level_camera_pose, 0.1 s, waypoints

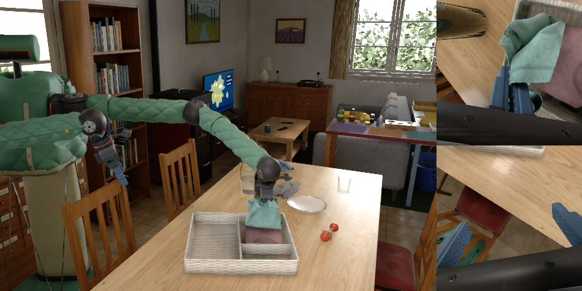R -327 466 1152, 36 93 12, 33 0 -94, 108. L 187 650 1353, 1 84 55, -3 55 -84, 4. Base. Camera 811, 0 30 95, 100 0 0
R418617538536593512533500406108 L547662588501584555497555416004 B500500500

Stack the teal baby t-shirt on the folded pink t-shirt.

R418617538535593512532500405108 L547664587502584554497554416002 B500501500
